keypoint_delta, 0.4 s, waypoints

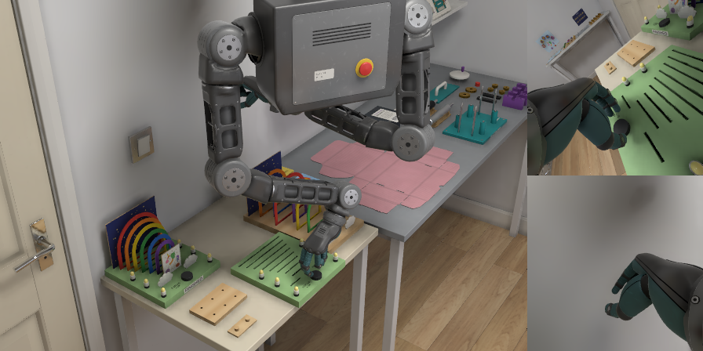R -119 841 1910, -74 61 27, -44 -75 49, 11, tips 15 29 124, 15 65 126, 6 44 74, -10 40 66. L 113 1187 1533, 0 100 -1, 68 1 73, 40, tips 14 -19 124, 24 -74 125, 6 -75 125, -10 -40 66. Base. Camera 1244, -1 50 87, 100 3 0

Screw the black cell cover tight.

R500500500502503498498497502t500500500i500500500m500500500r500500499 L501520496505499505498500498t500500500i500500500m500500500r500500500 B500500500
